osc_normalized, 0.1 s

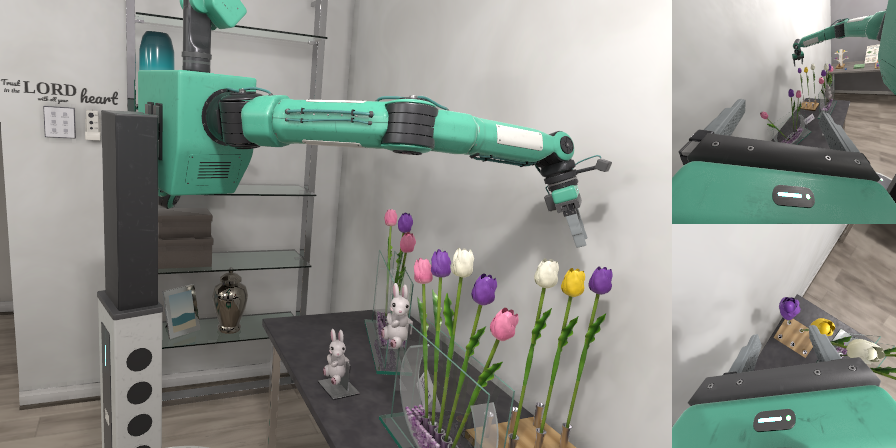R 644 -785 1279, 19 -40 -90, -90 -44 1, 72. L 402 355 1461, 32 -95 -7, -87 -26 -41, 110. Base. Camera -475 -1342 1528, 59 77 -23, 80 -59 8

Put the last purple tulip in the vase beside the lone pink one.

[0.016, -0.046, -0.060, 0.000, 0.000, 0.000, -0.31, 0.002, -0.001, 0.000, 0.000, 0.000, 0.000, -1.00, 0.000, 0.000, 0.000]
